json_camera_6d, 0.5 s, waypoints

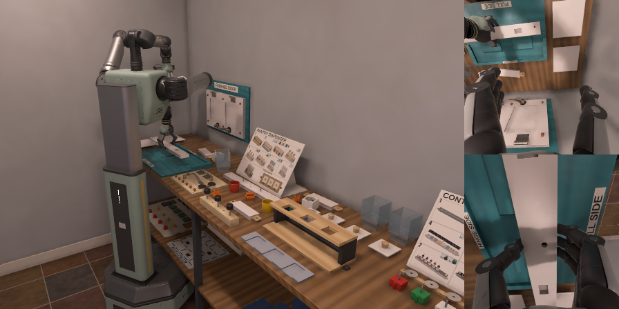R -422 -59 2339, 0 95 31, -83 17 -54, 47, tips 0 -37 144, 23 28 146, 0 28 146, -23 28 146. L -447 -486 2481, 0 95 31, -41 -28 87, 126, tips 0 76 145, 23 -74 147, 0 -74 147, -23 -74 147. Base. Camera 1619, 0 -95 -32
{"right": {"position": [-0.422, -0.059, 2.339], "rotation": [0.562, 0.260, -0.785, -0.827, 0.172, -0.535], "gripper": 0.047, "thumb": [0.000, -0.037, 0.144], "index": [0.023, 0.028, 0.146], "middle": [0.000, 0.028, 0.146], "ring": [-0.023, 0.028, 0.146]}, "left": {"position": [-0.447, -0.486, 2.481], "rotation": [-0.911, 0.129, -0.391, -0.411, -0.280, 0.867], "gripper": 0.126, "thumb": [0.000, 0.076, 0.145], "index": [0.023, -0.074, 0.147], "middle": [0.000, -0.074, 0.147], "ring": [-0.023, -0.074, 0.147]}, "base": [0.000, 0.000, 0.000]}

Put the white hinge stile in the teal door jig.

{"right": {"position": [-0.420, -0.002, 2.367], "rotation": [0.549, 0.271, -0.791, -0.836, 0.174, -0.521], "gripper": 0.032, "thumb": [0.000, 0.010, 0.122], "index": [0.023, 0.000, 0.136], "middle": [0.000, 0.000, 0.136], "ring": [-0.023, 0.001, 0.136]}, "left": {"position": [-0.448, -0.486, 2.481], "rotation": [-0.911, 0.128, -0.391, -0.411, -0.282, 0.867], "gripper": 0.126, "thumb": [0.000, 0.076, 0.145], "index": [0.023, -0.074, 0.147], "middle": [0.000, -0.074, 0.147], "ring": [-0.023, -0.074, 0.147]}, "base": [0.000, 0.000, 0.000]}
